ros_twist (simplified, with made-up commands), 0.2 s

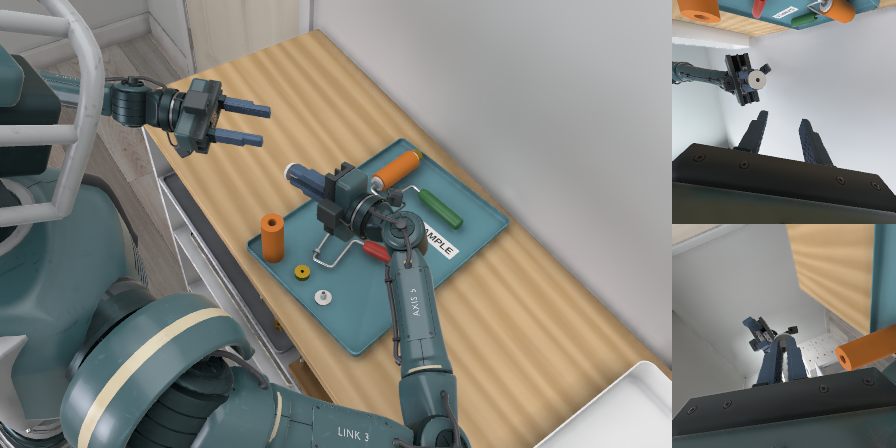R 440 -35 175, 1 99 -14, -13 -14 -98, 10. L 447 58 219, 50 -86 -1, 85 49 21, 44. Base. Camera -28 -450 908, 48 34 -81, 64 -76 6

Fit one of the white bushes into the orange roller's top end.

right_twist: {linear: {x: -0.001, y: 0.045, z: 0.045}, angular: {x: 0.47, y: -0.27, z: 0.05}}
right_gripper: {position: 0.007}
left_twist: {linear: {x: 0.005, y: -0.007, z: -0.031}, angular: {x: 0.31, y: -1.24, z: -0.52}}
left_gripper: {position: 0.044}
cmd_vel: {linear: {x: 0.000, y: 0.000}, angular: {z: 0.00}}
